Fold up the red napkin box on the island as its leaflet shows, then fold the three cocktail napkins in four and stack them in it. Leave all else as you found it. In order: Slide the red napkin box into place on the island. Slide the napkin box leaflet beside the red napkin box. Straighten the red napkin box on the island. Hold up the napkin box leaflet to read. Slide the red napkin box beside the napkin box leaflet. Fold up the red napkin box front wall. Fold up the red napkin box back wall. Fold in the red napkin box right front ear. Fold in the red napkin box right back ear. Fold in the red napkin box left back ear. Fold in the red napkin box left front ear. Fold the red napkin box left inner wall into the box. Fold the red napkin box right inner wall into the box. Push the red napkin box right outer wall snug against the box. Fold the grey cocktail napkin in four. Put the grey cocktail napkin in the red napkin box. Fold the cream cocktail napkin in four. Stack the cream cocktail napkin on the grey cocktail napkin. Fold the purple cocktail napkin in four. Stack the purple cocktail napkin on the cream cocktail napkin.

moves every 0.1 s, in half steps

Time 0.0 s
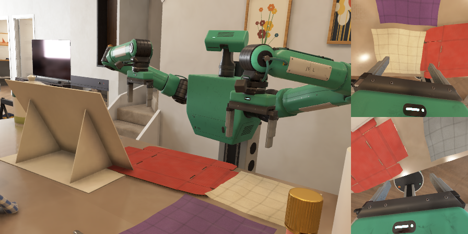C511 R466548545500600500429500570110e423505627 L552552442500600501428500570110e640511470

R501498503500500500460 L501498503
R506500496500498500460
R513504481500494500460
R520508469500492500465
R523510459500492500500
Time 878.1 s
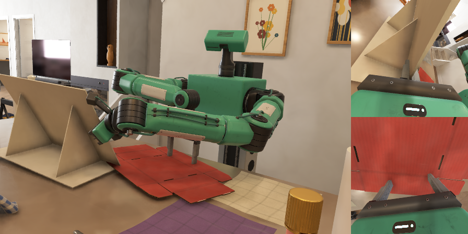C511 R511589506497600497421499561100e446527573 L441559468437541567545449573003e561550466

hold
hold
hold
L501498503
hold
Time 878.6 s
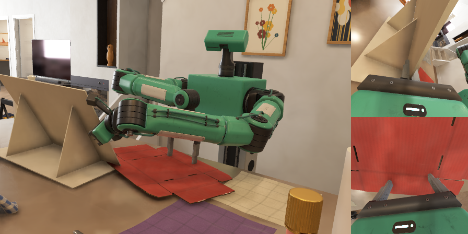C511 R511589506497600497421500561100e446527573 L441560468438541567544448573003e561550466

hold
hold
hold
hold
hold
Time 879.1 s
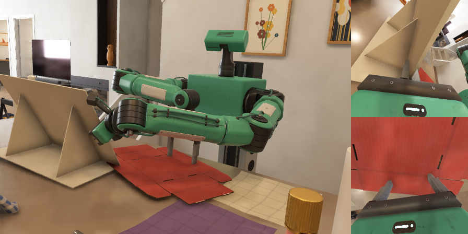C511 R511589506497600497421500561100e446527573 L441559468437541567544449573003e561550466

hold
hold
hold
hold
hold
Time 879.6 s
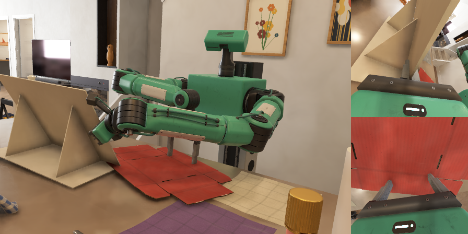C511 R511590506497600497421500561100e446527573 L441559468437541566544449573003e561550466

hold
hold
hold
hold
hold
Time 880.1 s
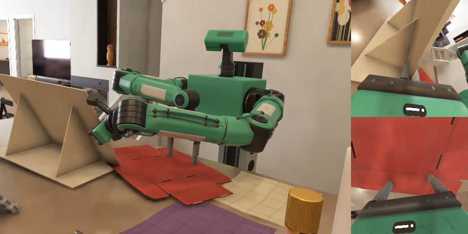C511 R511590506497600497421500561100e446527573 L441560468437540566544449573003e561550466

hold
hold
hold
hold
hold
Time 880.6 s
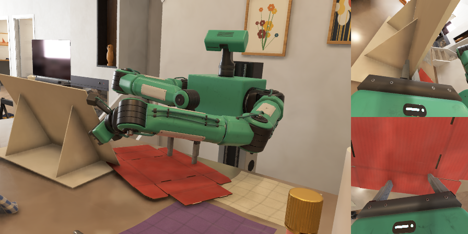C511 R511589506497600497421500561100e446527573 L441560468437541566544448573003e561550466

hold
hold
hold
hold
hold
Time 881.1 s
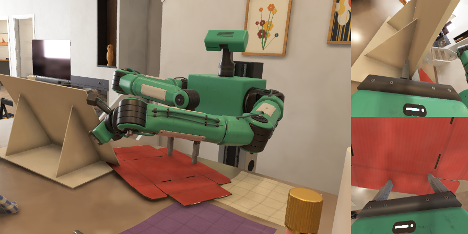C511 R511589506497600497421500561100e446527573 L441559468437540566544449573003e561550466

hold
hold
hold
hold
hold
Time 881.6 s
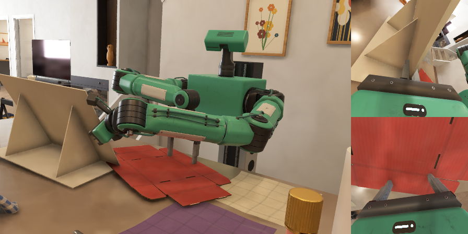C511 R511590506497600497421499561100e446527572 L441560468437541566544448573003e561550466

hold
hold
hold
hold
hold
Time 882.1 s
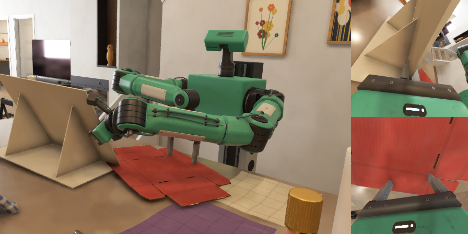C511 R511589506497600497421500561100e446527573 L441559468437540566544448573003e561550466

hold
hold
hold
hold
hold
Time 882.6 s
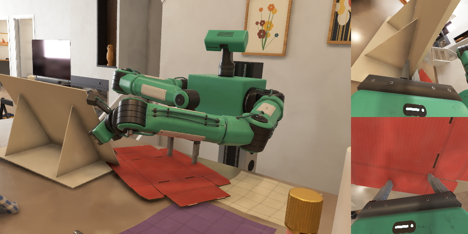C511 R511589506497600497421499561100e446527573 L441559468437541566544448573003e561550466

hold
hold
hold
hold
hold
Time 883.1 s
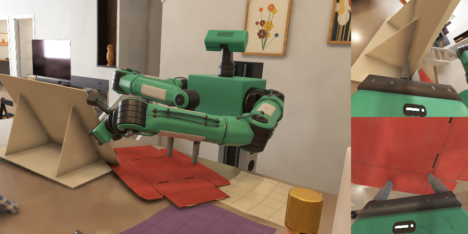C511 R511590506497600497421500561100e446527573 L441560468437541566544448573003e561550466

hold
hold
hold
hold
hold
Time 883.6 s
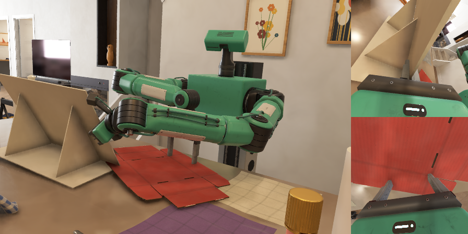C511 R511589506497600497421500561100e446527573 L441559468437541566544448573003e561550466

hold
hold
hold
hold
hold
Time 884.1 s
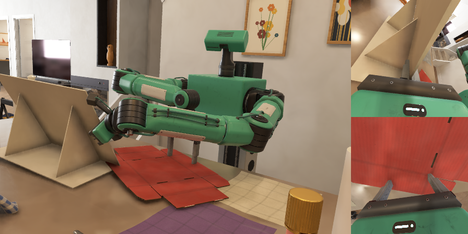C511 R511589506497600497421500561100e446527573 L441559468437541566544448574003e561550466

hold
hold
hold
hold
hold
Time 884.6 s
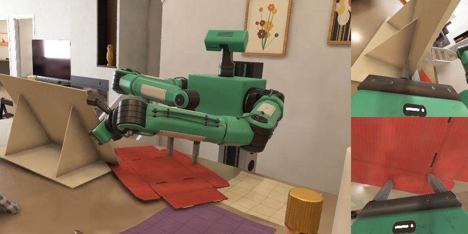C511 R511589506497600497421500561100e446527573 L441560468437541566544448573003e561550466

hold
hold
hold
hold
hold
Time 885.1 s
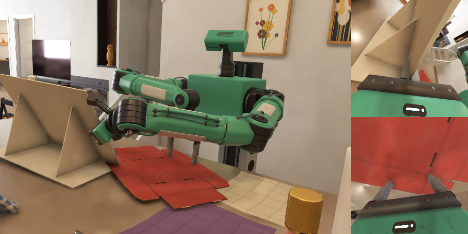C511 R511590506497600497421500561100e446527573 L441559468437541566544448573003e561550466

hold
hold
hold
hold
hold
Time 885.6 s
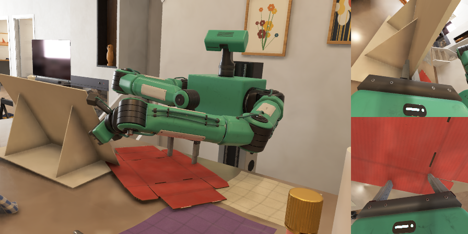C511 R511589506497600497421500561100e446527573 L441559468437541566544448573003e561550466

hold
hold
hold
hold
hold
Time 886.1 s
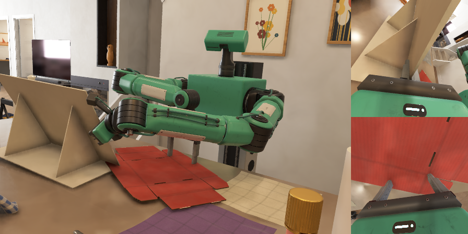C511 R511590506497600497421500561100e446527572 L441559468437541566544448574003e561550466

hold
hold
hold
hold
hold
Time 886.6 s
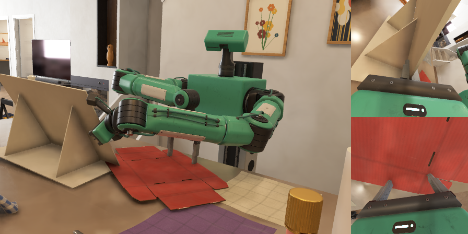C511 R511589506497600497421500561100e446527573 L441560468437541566544448574003e561550466

hold
hold
hold
hold
hold
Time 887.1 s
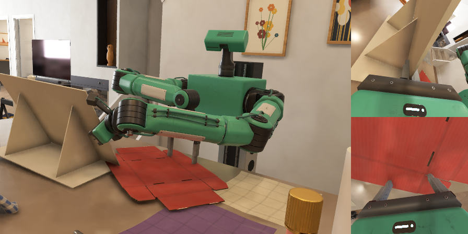C511 R511589506497600497421500561100e446527573 L441560468438541567544448573003e561550466

hold
hold
hold
hold
hold
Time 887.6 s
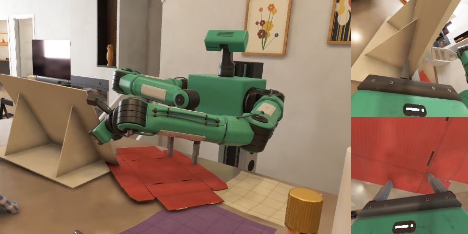C511 R511589506497600497421500561100e446527573 L441559468437541566544448573003e561550466

hold
hold
hold
hold
hold
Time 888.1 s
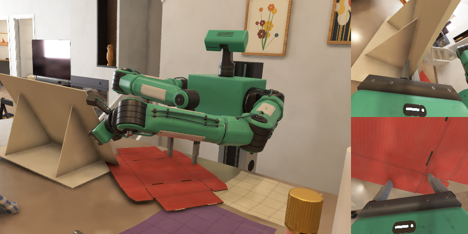C511 R511589506497600497421500561100e446527573 L441560468438541567544448573003e561550466

R497492501496500505490
R494482500493500508500
R490474499491500507500 L505496504499496504500
R487474500489498507500 L506496506499488504500
R481476500489498507500 L511496506499486504500
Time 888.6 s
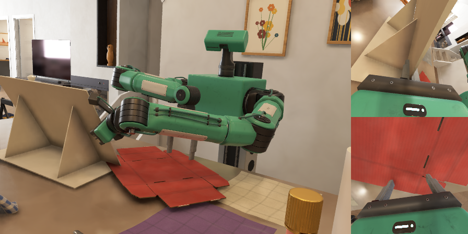C511 R508585505492599491421500561090e445523574 L441560468435542563541449576003e564550465

R477478498491498507500 L513496507501488504500
R472482496491498507500 L513498507501488503500
R467486497491498507500 L512498508499486502500
R467488497491498507500 L514496509497486503500
R467490497491500507500 L516498510499488504500
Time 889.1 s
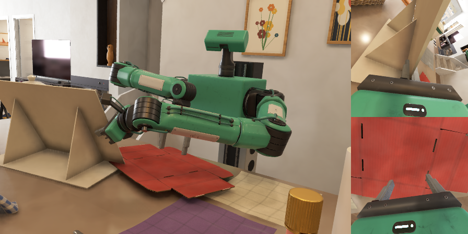C511 R501581504486597482419500559090e442520578 L444559470427541555531449580003e574551462

R465494496491500507500 L516500508499488502500
R465496496489498507500 L518498509499488504500
R464498494489498507500 L518500509497486501500e535492491
R466500494491498507500 L518498509497486501500e531488492
R468504495491498507500 L517500506497486501500e530490494
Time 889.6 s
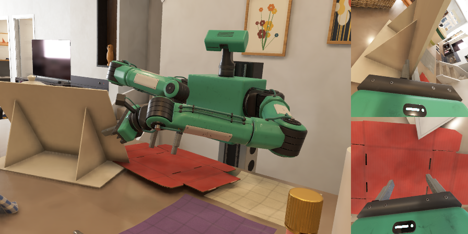C511 R492581502480594474419499558090e439519583 L449559471420540545521448583003e584550459

R469506493492498506500 L517500506497488501500
R471510492492498506500 L515500505496486499500
R473512492491500507500 L514500507496486499500
R477514494492500506500 L514500507496486499500
R479514493 L513500505496484499500
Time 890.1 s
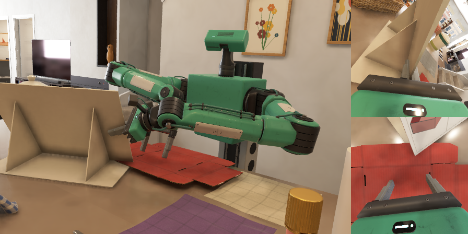C511 R484584499476591466418499557090e436520586 L453560472415539535511449585003e592547458

R485516495497500501500 L511498504499486497500
R489516494 L508498503499488497500
R494510498 L505500504499492497500
R497504501
hold
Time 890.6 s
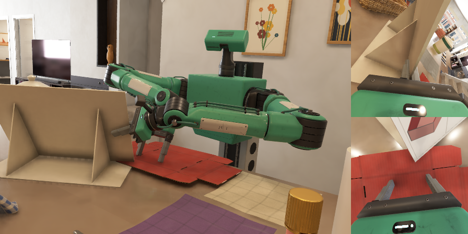C511 R482587498476590465418500557090e435523586 L455560473413539528505449586002e596544457

L499496502498498499500
hold
hold
hold
hold
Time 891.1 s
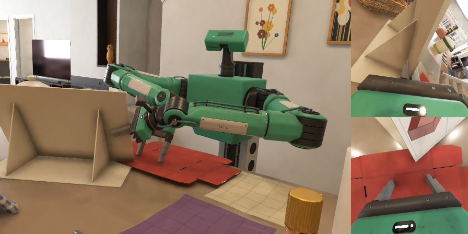C511 R482587498476590465418500558090e435523586 L455560473413540528504449586003e596543457

L499494502
R502500505
hold
L499494502
hold
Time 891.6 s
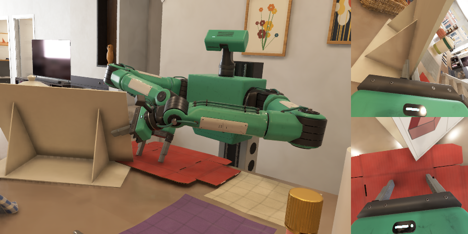C511 R482587498476590465418500558090e435523586 L455560473413540528504448586003e596543457

L499494502
R499504502
R499512502
R501518504
R501520504
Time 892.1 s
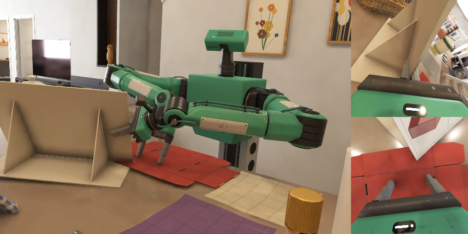C511 R482588498475590464418501558090e435523586 L455560473413540527504449586003e596543457

R501518504
hold
hold
hold
R499518502
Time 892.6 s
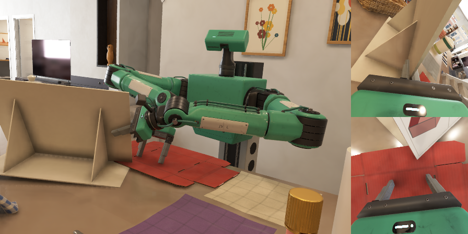C511 R482589498475590465418500558090e435523586 L455559473412540527504450586002e596543457

R499522502502498501500
hold
R500524500
R498524499
hold
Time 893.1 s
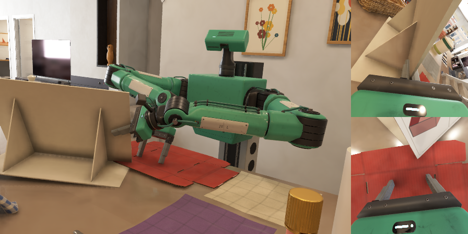C511 R482589498475590465418500558090e435523586 L455559472412540527504450586003e596543457

R497526501
hold
L501496503502500501500
L506496502502500505500
R498524499 L510492501502502507500
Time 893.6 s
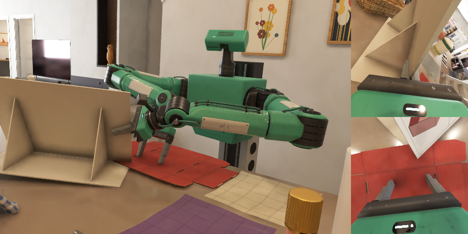C511 R482589498475590465419500558090e435523586 L455559472411538527504450586003e597544457

L511492504502502511500
R499526502 L511490504502502511500
L515488505504504514500
L516488508503506516500
L518488509503508516500
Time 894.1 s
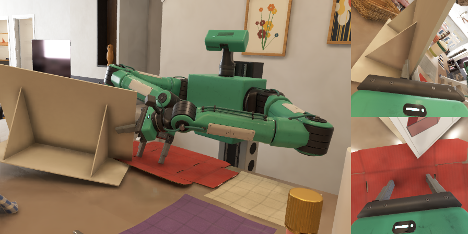C511 R482589498475590464418500557089e435523586 L458556472408528527510451586003e601549457

R497528503 L516490510502510518500
R497526501 L517488510502512518500
L517488510503512520500
L518490509504512518500e507558509
L519490511504514518500
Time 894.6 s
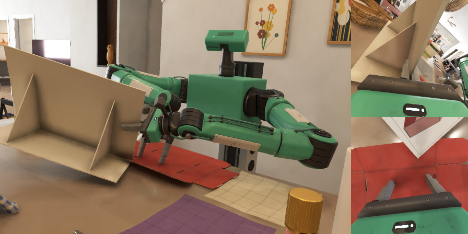C511 R483589498475590464418500557089e435524586 L463554473406515531521453586003e606559458

L517494512502516518500
R498500499500500500500 L496500499501498498500
L491504497501494490500
L497498501
hold
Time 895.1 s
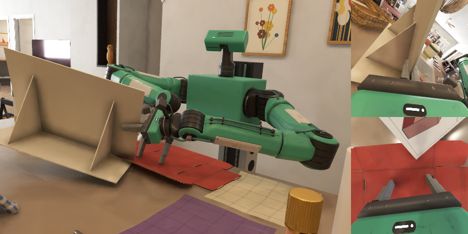C511 R482589498476590464418500557089e435523586 L463554473406515530520453586003e606558458

hold
hold
hold
hold
hold
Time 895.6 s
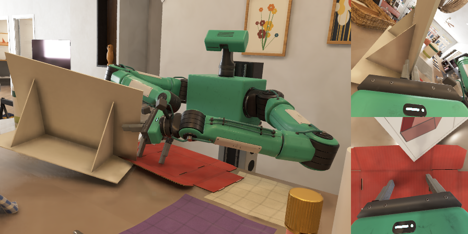C511 R483589498476590464418500557089e435523586 L463554473406515531521453586003e606558458

hold
hold
hold
hold
hold
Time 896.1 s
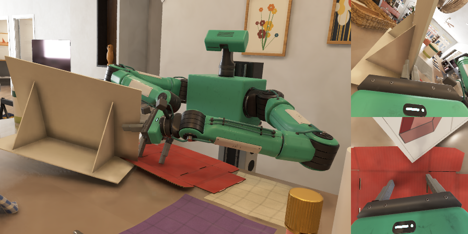C511 R483589498476590464418500557090e435523586 L463554473406515531521453586003e607559458

hold
hold
hold
hold
hold
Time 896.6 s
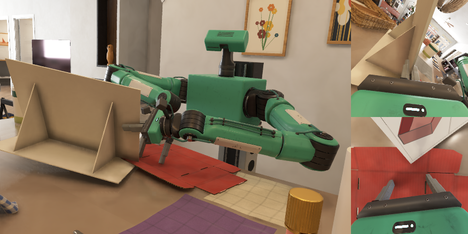C511 R482589498476590464418500557090e435523586 L463554473406514531521454586003e606559459

hold
hold
hold
hold
hold
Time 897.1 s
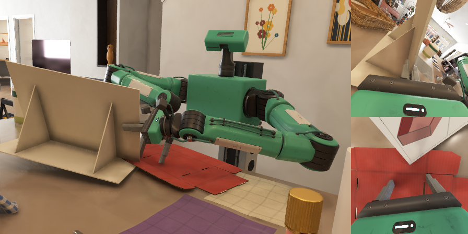C511 R482588498476590464418500557090e435523586 L463554473406514531522454586003e606559459

hold
hold
hold
hold
hold
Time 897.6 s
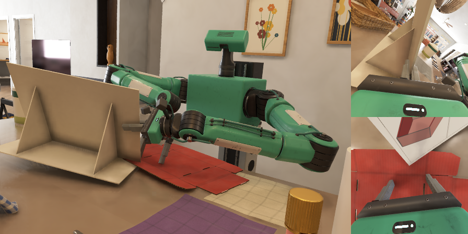C511 R483589498476590464418500557090e435523586 L463554473406514532522453586003e606559459

hold
hold
hold
hold
hold
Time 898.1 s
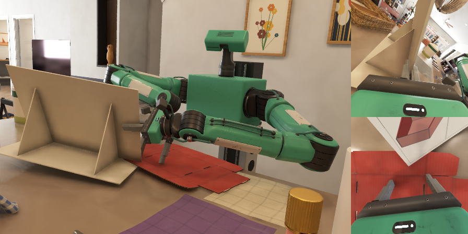C511 R483589498476590464418500557090e435523586 L463554473406514532522453586003e606559459

hold
hold
hold
hold
hold
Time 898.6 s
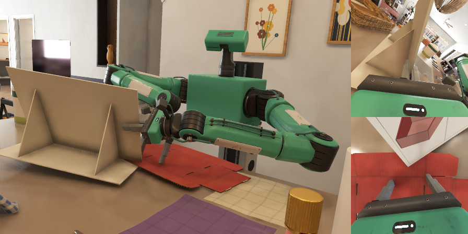C511 R483589498476590464418500557090e435523586 L463554473406514532522453585003e606560459

hold
hold
hold
hold
hold
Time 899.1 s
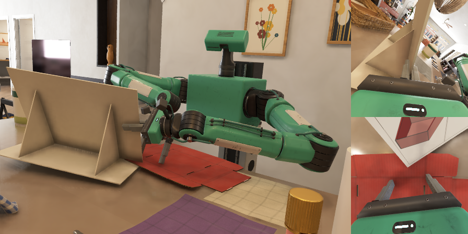C511 R483589498476590464418500557089e435523586 L463554473406513532523453585003e606560459

hold
hold
hold
hold
hold
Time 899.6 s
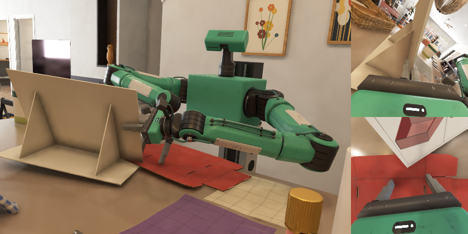C511 R483589498476590464418500557090e435523586 L463554473406513532522453585003e606560459

hold
hold
hold
hold
hold
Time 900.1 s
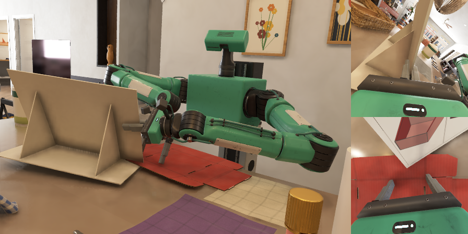C511 R482589498476590464418501557090e435523586 L463554473406513532523453585003e606560459

hold
hold
hold
hold
hold
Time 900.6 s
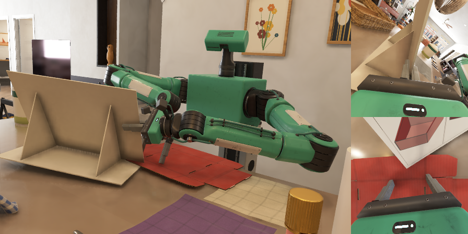C511 R483589498476590464418501557090e435523586 L463554473406513532522452585003e606560459

hold
hold
hold
hold
hold
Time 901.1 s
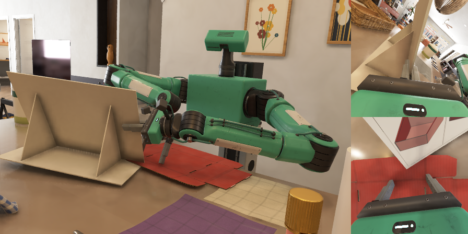C511 R483588498476590464418501557090e435523586 L463554473406513532522452585003e606560459

hold
hold
hold
hold
hold
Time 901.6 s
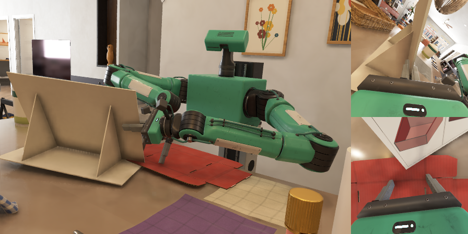C511 R483589498476590464418500557090e435523586 L463554473406513532522452585003e606560459

hold
hold
hold
hold
hold
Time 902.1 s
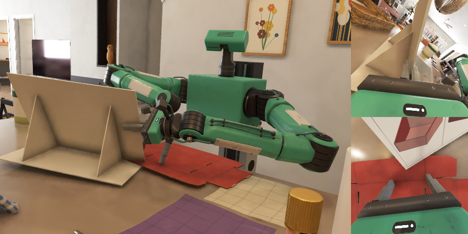C511 R483589498476590464418501557090e435523586 L463554473406513532522452585003e606560459

hold
hold
hold
hold
hold
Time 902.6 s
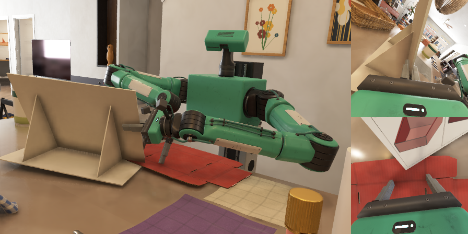C511 R482589498476590464418500557090e435523586 L463554473406513532522452585003e606560459

R506490508494512494500
R512480513488522485503
R515472516487526483500
R519470517486526480500
R522470521486526480500
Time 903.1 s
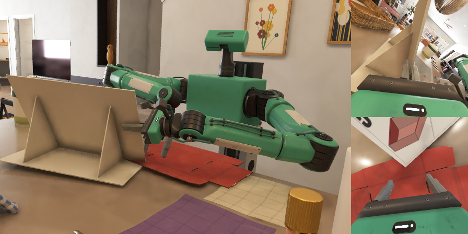C511 R486584500480590460430516570093e433524589 L463554473406513532522452585003e606559459

R524472523485526482503
R527472525485526482500 L497500508496500499500
R531472526486526480500 L497504509496498492500
R532474530488526481500 L495502515497498490500
R534476531488526481500 L495502515499498491500
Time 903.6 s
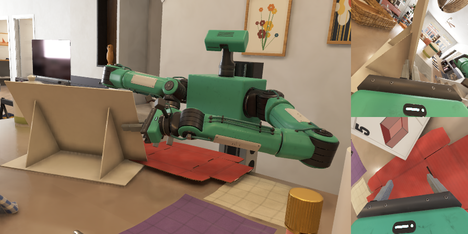C511 R493577507485587453453536581096e431524592 L462554474406517531519451585004e606556458

R535476532486526480500 L492506516497496490500
R535478532485526482504 L492508516496498488500
R535480534487526483500 L490512517496498486500
R537480532486524480500 L490512517496496486500
R538482535486524480500 L490512517497496484500
